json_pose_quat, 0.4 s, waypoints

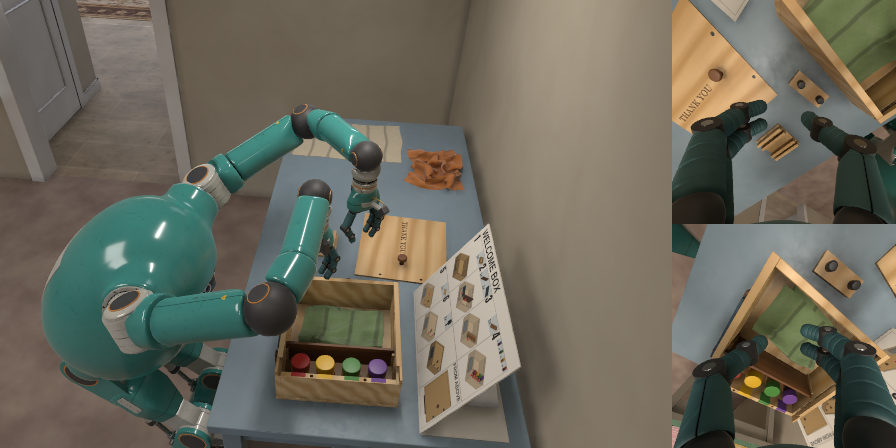R 423 12 173, 2 -1 -100, 72 69 1, 36, tips 0 -27 146, 12 26 147, -12 26 147. L 517 172 185, 1 0 -100, -72 -69 -1, 37, tips 0 28 145, 12 -27 147, -12 -26 147. Base. Camera 548 -903 1090, -7 77 -63, 99 12 4
{"right": {"position": [0.423, 0.012, 0.173], "rotation": [0.010, 0.394, 0.919, 0.000], "gripper": 0.036, "thumb": [0.000, -0.027, 0.146], "index": [0.012, 0.026, 0.147], "middle": [-0.012, 0.026, 0.147]}, "left": {"position": [0.517, 0.172, 0.185], "rotation": [0.003, -0.920, 0.392, -0.003], "gripper": 0.037, "thumb": [0.000, 0.028, 0.145], "index": [0.012, -0.027, 0.147], "middle": [-0.012, -0.026, 0.147]}, "base": [0.000, 0.000, 0.000]}

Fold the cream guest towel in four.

{"right": {"position": [0.415, 0.031, 0.169], "rotation": [0.007, 0.588, 0.809, 0.003], "thumb": [0.000, -0.028, 0.146], "middle": [-0.012, 0.027, 0.147]}, "left": {"position": [0.443, 0.230, 0.173], "rotation": [0.001, -0.811, 0.585, -0.003], "thumb": [0.000, 0.027, 0.145], "middle": [-0.012, -0.027, 0.147]}}
